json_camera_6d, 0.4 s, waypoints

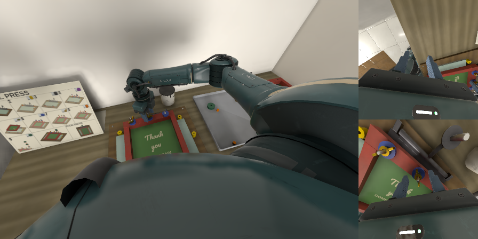R -155 -22 608, 0 59 80, 29 -77 57, 52. L -449 203 259, 0 61 79, 24 -77 59, 45. Base. Head -31 53. Camera 1366, 0 -60 -80
{"right": {"position": [-0.155, -0.022, 0.608], "rotation": [-0.956, -0.234, 0.175, 0.293, -0.769, 0.568], "gripper": 0.052}, "left": {"position": [-0.449, 0.203, 0.259], "rotation": [-0.970, -0.191, 0.150, 0.243, -0.768, 0.592], "gripper": 0.045}, "base": [0.000, 0.000, 0.000], "head": [-0.540, 0.925]}

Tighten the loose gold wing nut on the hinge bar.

{"right": {"position": [-0.155, -0.022, 0.608], "rotation": [-0.957, -0.233, 0.173, 0.290, -0.770, 0.568], "gripper": 0.012}, "left": {"position": [-0.449, 0.203, 0.259], "rotation": [-0.970, -0.191, 0.150, 0.243, -0.768, 0.592], "gripper": 0.045}, "base": [0.000, 0.000, 0.000], "head": [-0.539, 0.925]}
